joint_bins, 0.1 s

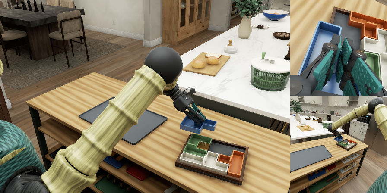R joints 134 22 23 92 97 84 133, 821 -411 142, 3 -76 -65, -100 -3 0, 6. Torso joints 506. Camera -224 -735 846, 76 45 -47, 50 -86 -2

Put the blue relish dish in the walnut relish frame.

131 134 124 131 123 124 124 0 128
